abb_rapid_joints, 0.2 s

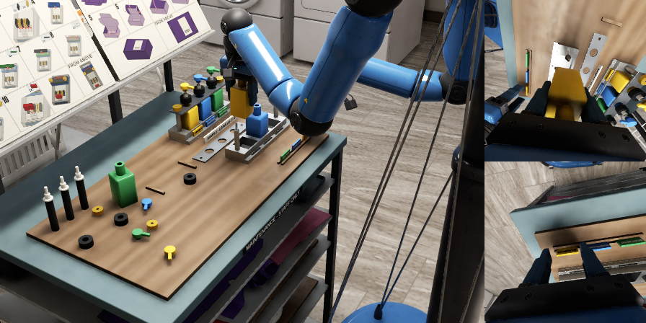R joints -17 -12 114 -3 -88 10, 400 -125 57, 25 3 -97, -12 99 0, 54. L joints -18 19 101 8 -114 -60, 521 46 188, 7 -15 -99, 99 16 5, 53. Torso joints 804. Base. Camera -419 1220 941, 53 -66 -54, -79 -61 -3
T_ROB_R: MoveAbsJ [-17.4,-12.0,113.7,-2.5,-87.6,10.3], vmax, fine, tool0;
T_ROB_R: g_MoveTo 54.0;
T_ROB_L: MoveAbsJ [-17.7,19.5,101.2,7.8,-113.9,-59.7], vmax, fine, tool0;
T_ROB_L: g_MoveTo 53.5;
Set_torso [803.7];
Set_base [0.0,0.0,0.0];

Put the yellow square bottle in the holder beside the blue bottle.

T_ROB_R: MoveAbsJ [-17.6,-12.2,113.9,-2.6,-87.6,10.5], vmax, fine, tool0;
T_ROB_L: MoveAbsJ [-18.5,18.5,92.8,8.0,-107.4,-63.1], vmax, fine, tool0;
T_ROB_L: g_MoveTo 45.6;
Set_base [0.2,-0.1,0.0];
